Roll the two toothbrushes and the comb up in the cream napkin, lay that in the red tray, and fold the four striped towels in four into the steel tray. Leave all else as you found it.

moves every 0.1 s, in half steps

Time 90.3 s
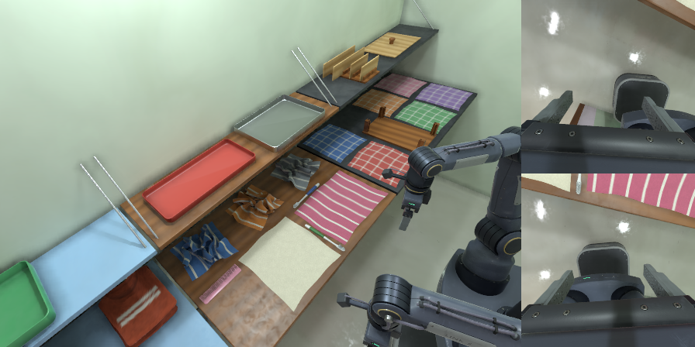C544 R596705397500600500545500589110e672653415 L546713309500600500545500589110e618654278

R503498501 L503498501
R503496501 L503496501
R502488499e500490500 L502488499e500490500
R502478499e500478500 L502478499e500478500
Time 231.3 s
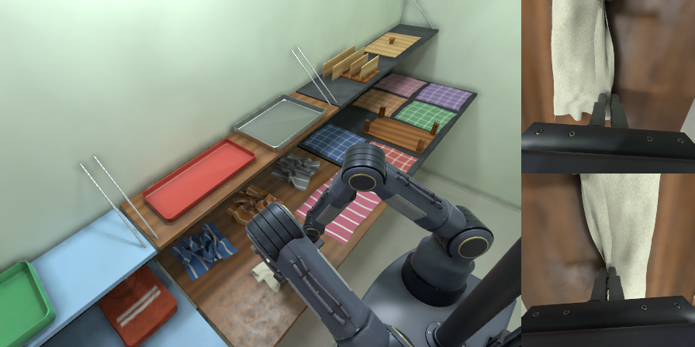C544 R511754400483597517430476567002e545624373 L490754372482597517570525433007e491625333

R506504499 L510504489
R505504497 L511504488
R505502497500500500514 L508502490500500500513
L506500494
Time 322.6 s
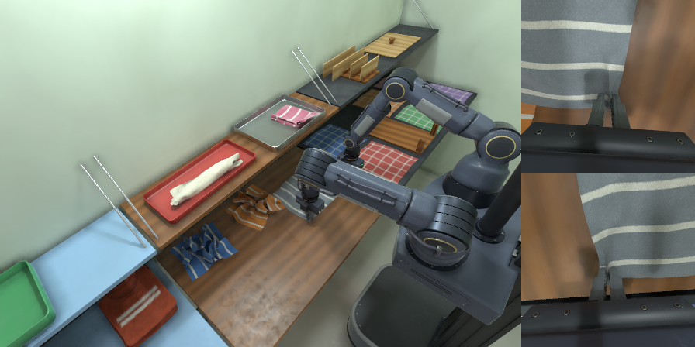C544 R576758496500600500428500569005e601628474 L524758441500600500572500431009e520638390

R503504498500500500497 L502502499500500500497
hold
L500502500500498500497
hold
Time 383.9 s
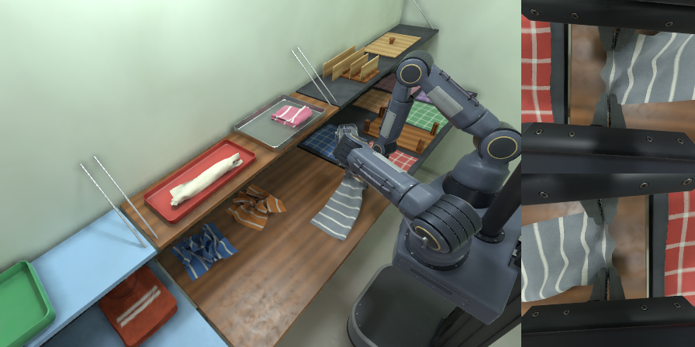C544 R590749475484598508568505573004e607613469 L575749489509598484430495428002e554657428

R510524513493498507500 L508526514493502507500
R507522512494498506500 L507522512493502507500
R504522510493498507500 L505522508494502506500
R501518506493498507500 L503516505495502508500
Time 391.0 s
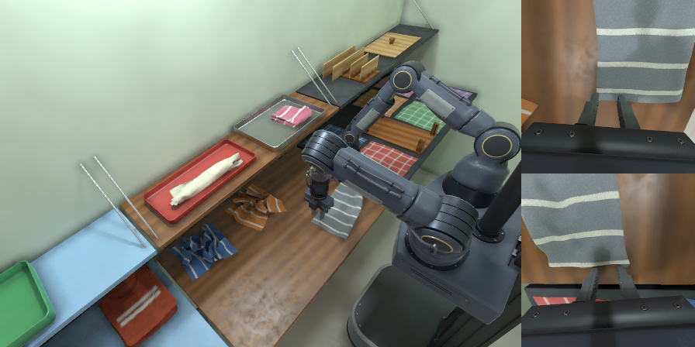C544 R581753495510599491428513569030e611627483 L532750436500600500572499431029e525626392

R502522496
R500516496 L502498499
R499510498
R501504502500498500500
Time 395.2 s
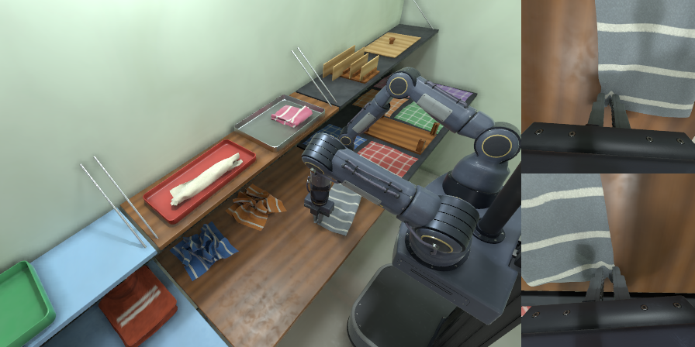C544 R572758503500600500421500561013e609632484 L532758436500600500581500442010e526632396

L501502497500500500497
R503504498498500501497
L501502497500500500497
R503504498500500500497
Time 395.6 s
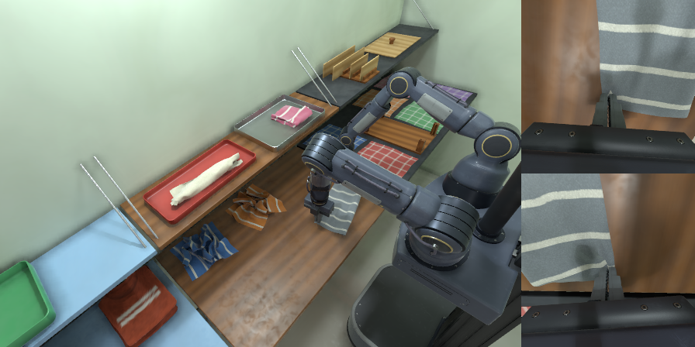C544 R572757503499600500421500561002e609632484 L532758436500600500581500442002e526632396

hold
hold
hold
R503498498 L502496496
R504490495 L502488496
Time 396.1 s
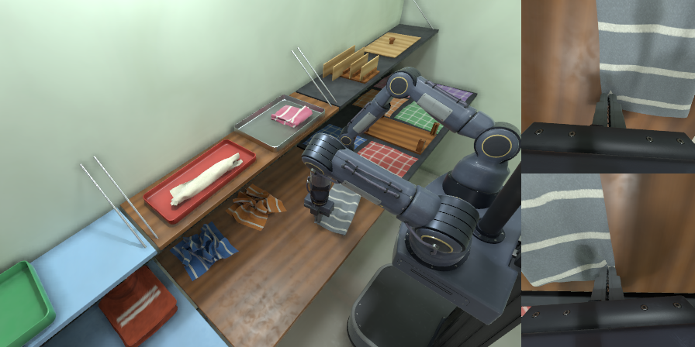C544 R572757503500600500421500561002e609632484 L532757436500600500581500442002e526631396

R506484494 L502482496
R507478493 L503476493
R509474492e501478490 L505476492500502500500
R511472488500502500500 L505474492500504500500
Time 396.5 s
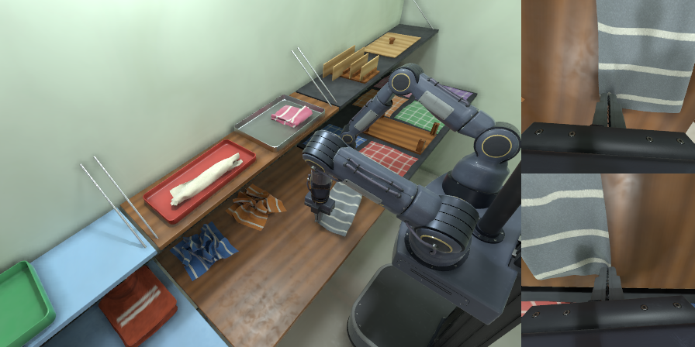C544 R573754502500600500421500561002e610628483 L532753435500600500581500442002e526628394

R513470487 L505472492500504500500
R517470485500502500500 L506468491500504500500
R518466484500502500500 L508466490500504500500
R522464482500504500500 L509464487
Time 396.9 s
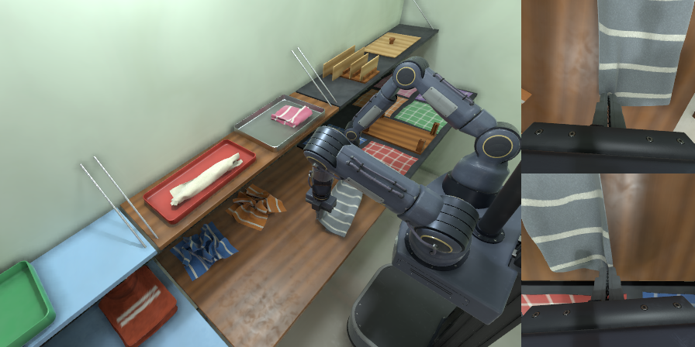C544 R576747499500600500422500562002e612621481 L533747433500600500579500439002e527622391

R524460478 L510462486500504500500
R524462478 L510462489
R517474485 L507474493
R508492495499502498500
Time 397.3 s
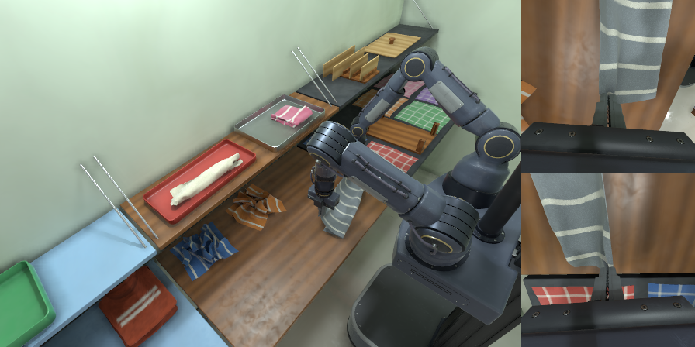C544 R580740495499600500423499563002e615613478 L535740431500600500578500438002e528617388

R502500499
hold
L501500497
R505494497 L502496496
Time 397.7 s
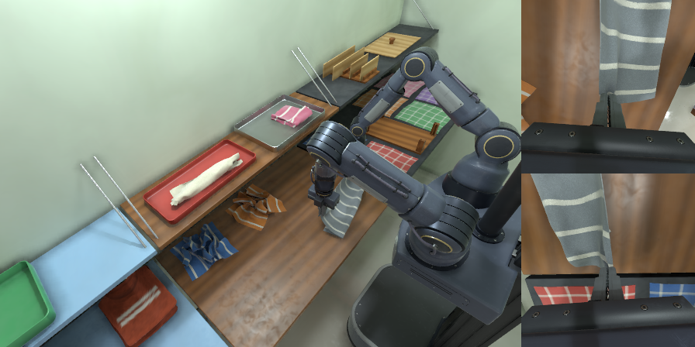C544 R580741495500600500423500564002e615614478 L535740431500600500578500438002e528617388

R513478490 L506480491500502500500
R519462481 L511462488500504500500
R522454479501502502500 L512454485
R524454478 L514454484500502500500
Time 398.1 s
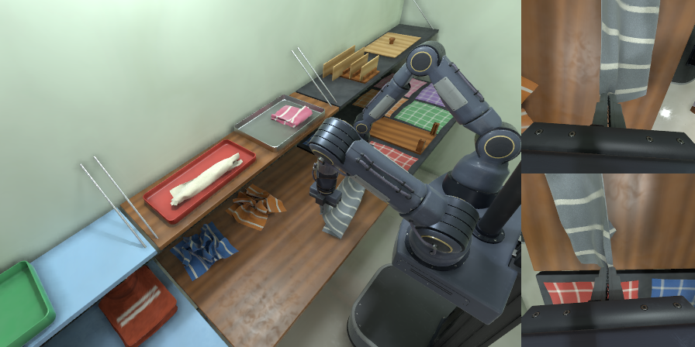C544 R583734492500600500423500564002e618607475 L536734429500600500577500437002e530612384

R524454478500502500500 L514454484500504500500
R523456476499502498500 L514456484
R524456478 L514456484
R524458478500502500500 L514456484500504500500
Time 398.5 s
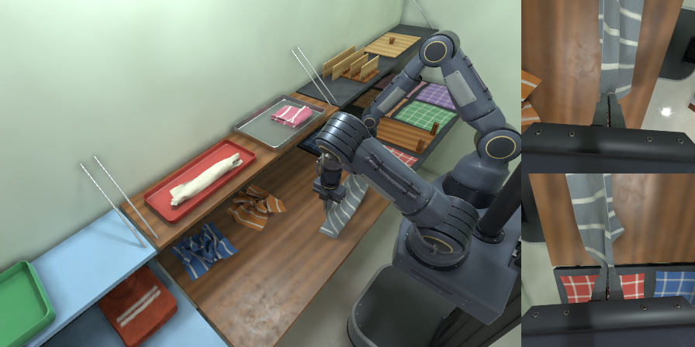C544 R587725487500600500424500565002e624599471 L539725426500600501576500435002e533605378

R526458477500502500500 L515458483
R526458477 L515458483
R525456475500502500500 L517458482497502499500
R525458475 L517458482
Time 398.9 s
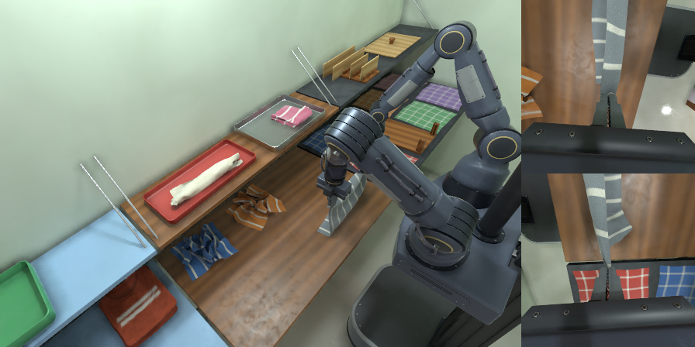C544 R592717483500600500425500566002e631592467 L542717423500600500575500434002e536599372

R525458475500502500500 L518458484500502500500
R526460477 L518460484
R526460477500502500500 L519460481500504500500
R526462474 L519460481
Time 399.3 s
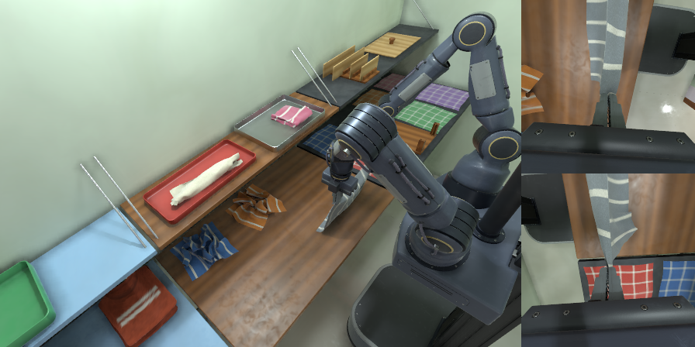C544 R597709478499600500426499567002e639585462 L545708420500600500574500432002e541593365

R526460474499504498500 L519460481
R526460474 L519462481500502500500
R526462474500502500500 L519462481
R523466476 L517466482500502500500
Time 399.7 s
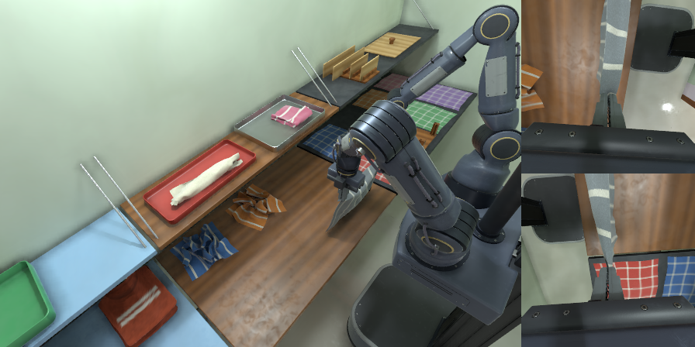C544 R602701473500600500427500569002e649581457 L549700416500600500573500431002e546588359

R515480486 L511480488
hold
hold
hold
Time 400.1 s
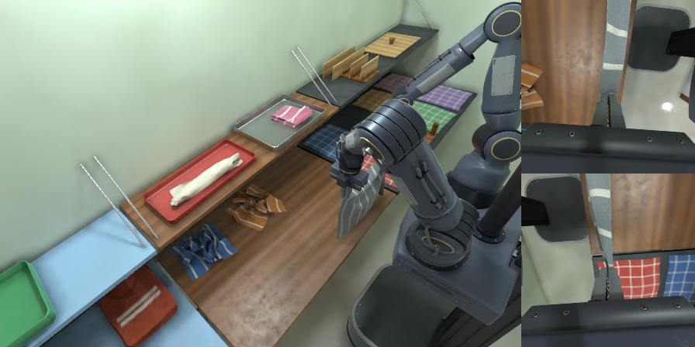C544 R604698471500600500427500569002e652580456 L550698415500600500572500431002e548587356

R502498499 L502498499
hold
hold
hold
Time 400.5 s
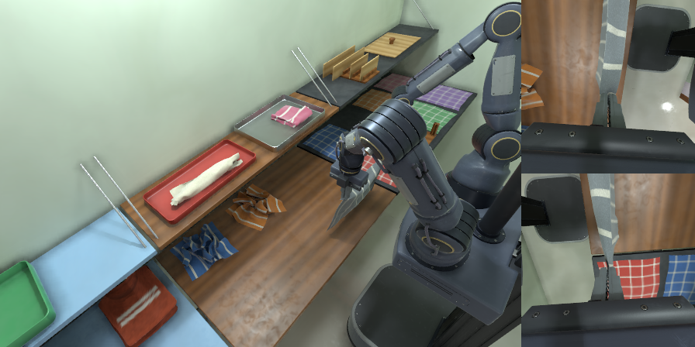C544 R604698471500600500427500569002e652580455 L550698415500600500572500431002e548587356

hold
hold
hold
hold
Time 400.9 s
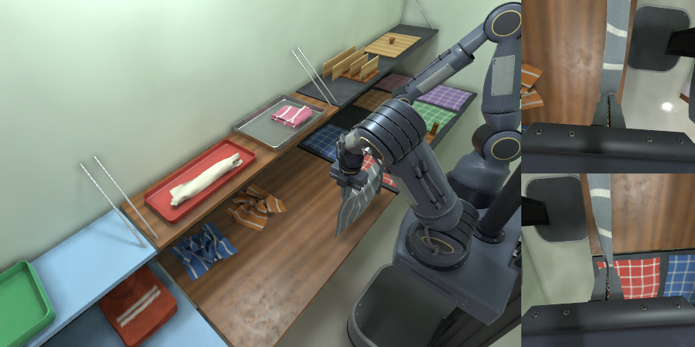C544 R604698471500600500427500569002e652580456 L550698415500600500572500431002e548587356

hold
hold
hold
hold
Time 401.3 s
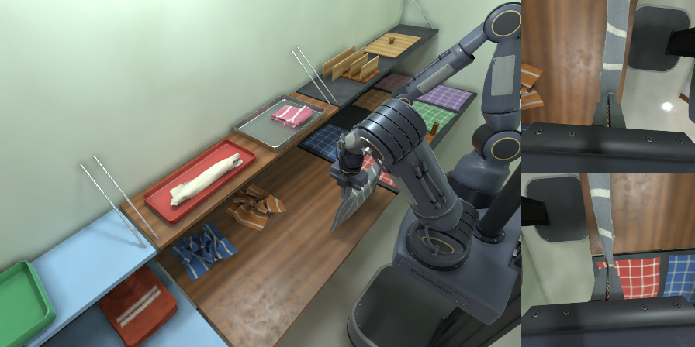C544 R604698471500600500427500569002e652580456 L550698415500600500572500431002e548587356

hold
hold
hold
hold
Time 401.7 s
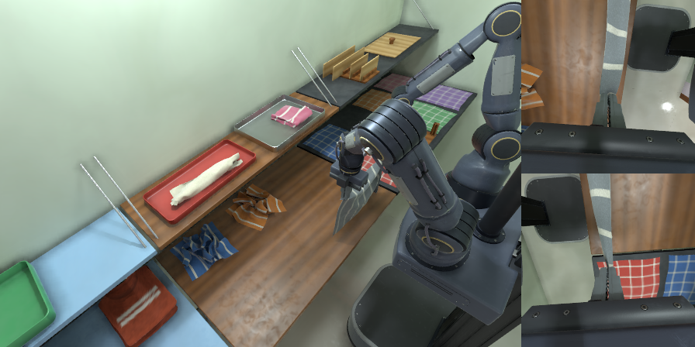C544 R604698471500600500427500569002e652580456 L550698415500600500572500431002e548587356

hold
hold
hold
hold
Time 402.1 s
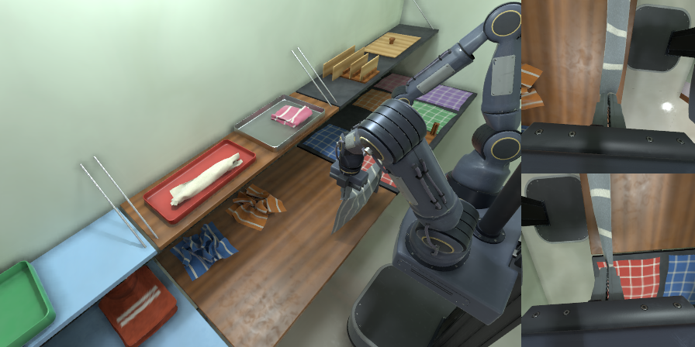C544 R604698471500600500427500569002e652580456 L550698415500600500572500431002e548587356

hold
hold
hold
hold
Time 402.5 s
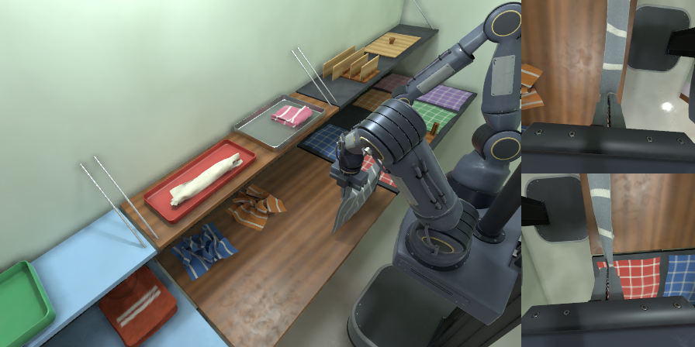C544 R604698471500600500427500569002e652580456 L550698415500600500572500431002e548587356

hold
hold
hold
hold
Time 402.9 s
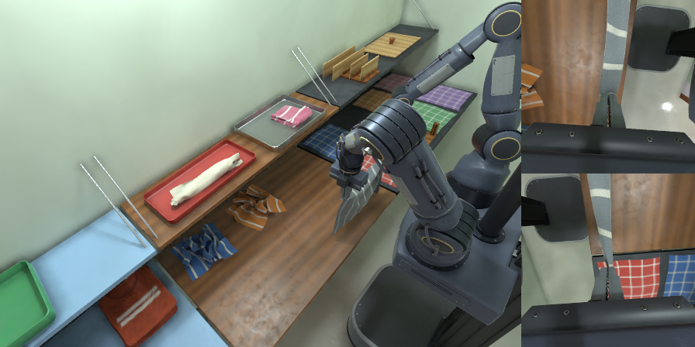C544 R604698471500600500427500569002e652580456 L550698415500600500572500431002e548587356

hold
hold
hold
hold
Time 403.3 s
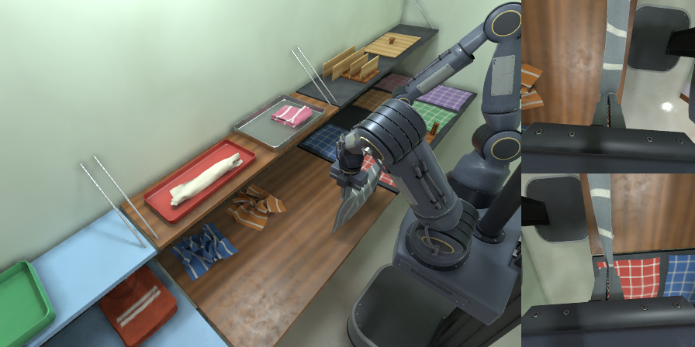C544 R604698471500600500427500569002e652580456 L550698415500600500572500431002e548587356

hold
hold
hold
hold
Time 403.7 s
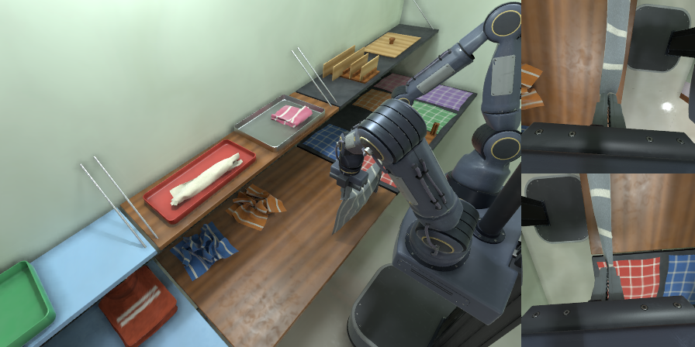C544 R604698471500600500427500569002e652580456 L550698415500600500572500431002e548587356

hold
hold
hold
R497508502 L497508502
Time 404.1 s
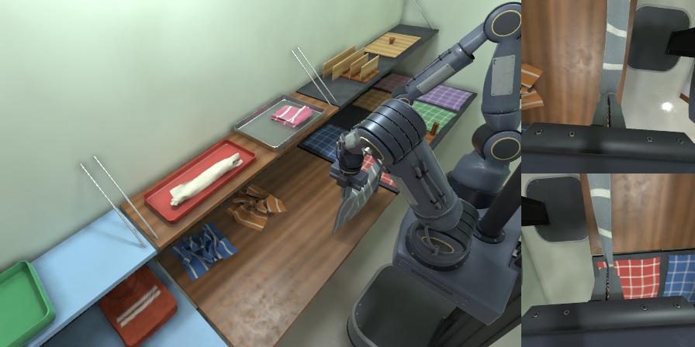C544 R604698471500600500427500569002e652580456 L550698415500600500572500431002e548587356

R491516508 L491516508
R485522514e462510507 L485522514e474520519
R485522517 L485522517
R480522517 L482522516
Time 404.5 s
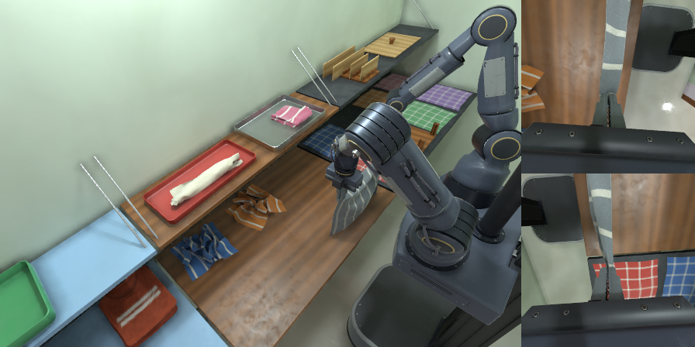C544 R600703474500600500427500569002e646581457 L547703418500600500572500431002e543590360

R481520519 L480520517
R476520522501502502500 L476520522501500502500
R472522527 L472520527
R468522532504500502500 L468522532502500503500
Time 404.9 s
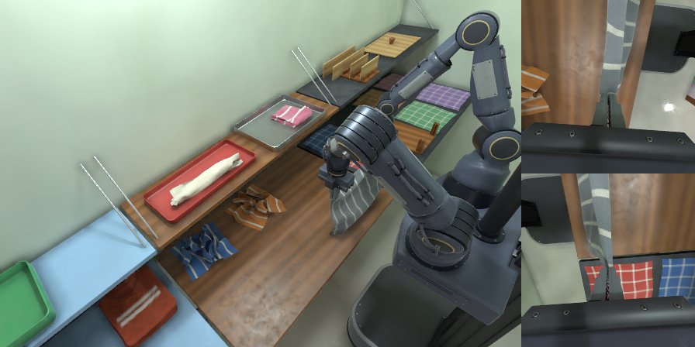C544 R595707480499600500428499569002e639585461 L541707423500600500572500431002e539594365

R465520534 L465522534
R464520532502500503500 L465520534504500502500
R464522532502500503500 L465520534504500502500
R468522532505500504500 L467522530505500504500
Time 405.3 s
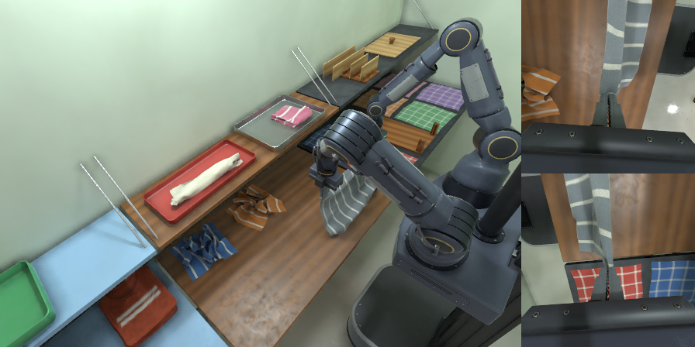C544 R587712487498600502428497569002e632590465 L534712430498600502572503431002e535599370

R470522528505500504500 L470522528503500505500
R472522527503500505500 L472522527503500505500
R474524526503500505500 L474524526503500505500
R474524526503500505500 L474524526505500504500
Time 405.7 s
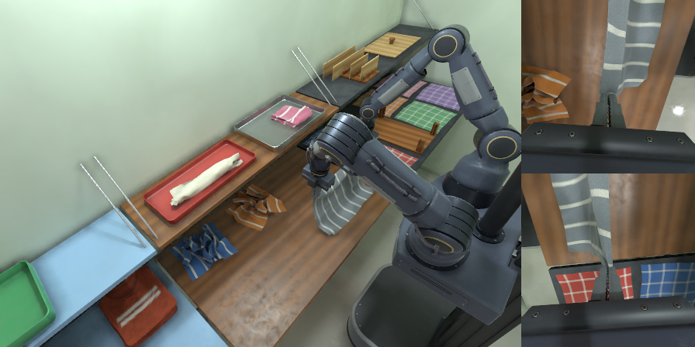C544 R582717492495600504428494569002e627595468 L528717435495600504572506431002e532604376

R473524524505500504500 L474524526505500504500
R474524526505500504500 L473524524
R475524525505500504500 L474524523503500505500
R475524525 L474524523503500505500
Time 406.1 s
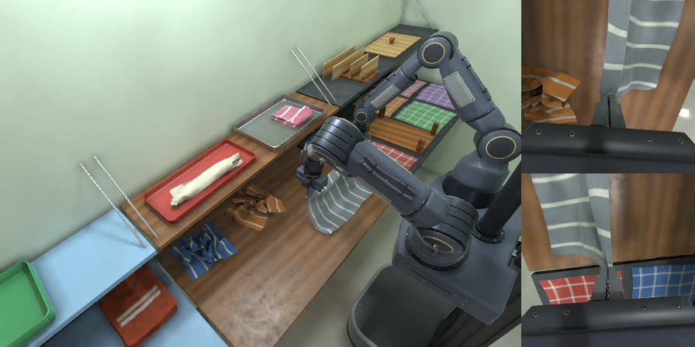C544 R576723498492599507428489568002e622600471 L522723441492599507572510431002e530609380

R476524522503500505500 L477522524505500504500
R476524522503500505500 L476524522505500504500
R476524522505500504500 L476524522
R476524522505500504500 L476524522503500505500
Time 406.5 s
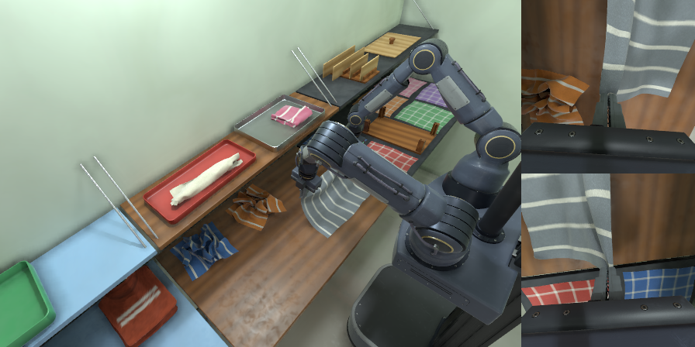C544 R570728503490599510428486568002e618606474 L517728446490599509572513432002e528614384

R478522521 L478522521505500504500
R487514513502500503500 L487514513
hold
hold
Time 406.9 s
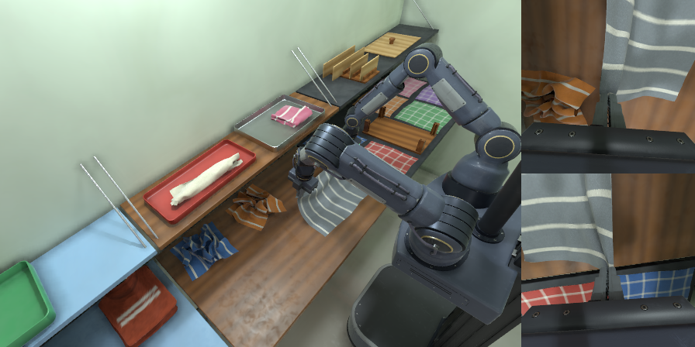C544 R568731505488599511428484568002e616610476 L514731449489599511572516432002e527618386

R502496499
hold
hold
hold
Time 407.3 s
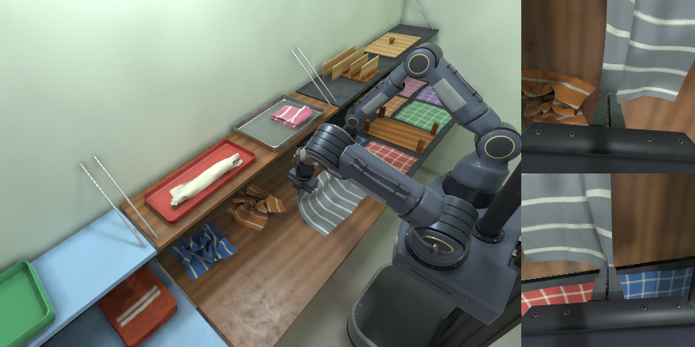C544 R568731505488599511428484568002e616610476 L514730449489599511572516432002e527618386

R503498501
hold
hold
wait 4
R507496489 L504496491
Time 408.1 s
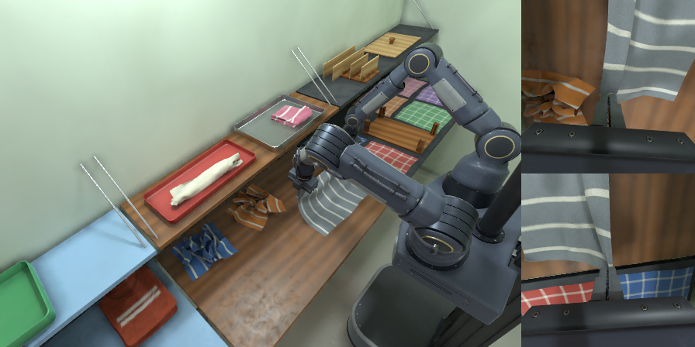C544 R568731505488599511428484568002e616610476 L514730449489599511572516432002e527618386

R511494476499500498500 L505494482497500499500
R517492471 L510494478
R519496469498500497500 L511496476
R521502470499502498500 L514502477500502500500
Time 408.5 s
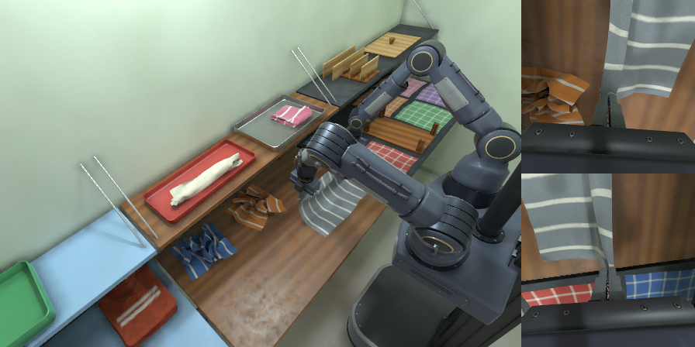C544 R571730500490599510428486568002e616607473 L516730444489599510572515432002e528615385

R521508470500504500500 L516508476
R525516468501504502500 L521516473500504500500
R528522469 L524520473501504502500e498502497
R528526469501502502500 L524524473501504502500e498504501
